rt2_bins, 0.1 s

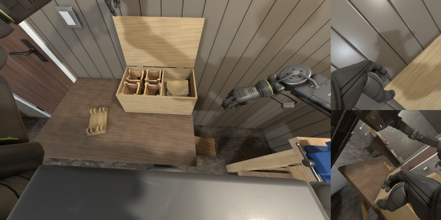R 404 -261 213, 5 21 -98, -12 97 20, 26, tips 13 20 105, 20 58 106, 5 58 105, -8 34 55, -18 33 50. L 702 236 453, 34 -3 -94, -94 7 -34, 30, tips 13 -18 104, 20 -61 105, 5 -61 105, -8 -34 56, -18 -33 50. Base. Head 3 57. Camera 123 3 611, 54 3 -84, 5 -100 0

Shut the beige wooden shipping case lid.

0 128 128 128 128 128 128 172 128 128 128 128 128 128 128 128 128 128 128 128 128 128 128 132 128 126 128 128 128 159 128 128 128 128 128 128 128 128 128 128 128 128 128 128 128 128 128 128 128 128
